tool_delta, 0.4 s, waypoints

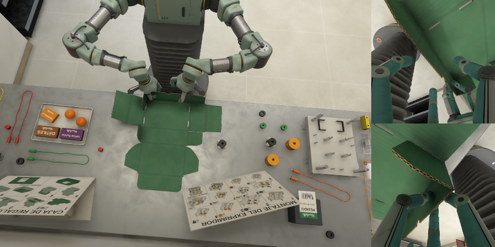R -136 1091 504, 21 98 -3, 10 1 100, 0, tips 0 -8 145, 6 5 145, -5 5 145. L 2 1035 494, -21 98 2, -10 0 -100, 86, tips 0 51 147, 44 -26 147, -44 -25 147. Base. Camera 1149, 2 95 30, 100 -2 0

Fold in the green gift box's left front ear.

R501500505499500500515t500520488i481484484m518481483 L547468490500510499490t500495500i496502500m503503500 B500500500
